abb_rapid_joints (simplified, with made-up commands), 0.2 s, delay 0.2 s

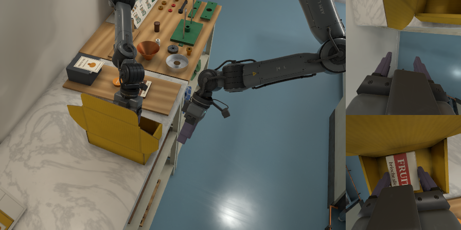R joints 17 14 -49 81 -18 -62 56, 477 -43 100, 37 7 -93, 21 -98 0, 77. L joints 33 53 -78 112 -13 -58 13, 449 204 190, 58 -2 -81, -80 -17 -57, 62. Torso joints 671. Base. Camera 1053 523 1078, -56 -35 -75, -57 82 5
T_ROB_R: MoveAbsJ [16.7,14.4,-49.2,81.0,-18.0,-62.4,55.7], v10, fine, tool0;
T_ROB_R: g_MoveTo 76.6;
T_ROB_L: MoveAbsJ [32.6,52.8,-77.9,112.0,-12.7,-57.9,13.1], v10, fine, tool0;
T_ROB_L: g_MoveTo 62.1;
Set_torso [671.3];
Set_base [0.0,0.0,0.0];

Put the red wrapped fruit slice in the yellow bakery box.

T_ROB_R: MoveAbsJ [18.6,12.1,-54.2,69.5,-11.5,-53.9,54.0], v300, fine, tool0;
T_ROB_R: g_MoveTo 72.7;
Set_base [-0.1,0.1,0.0];
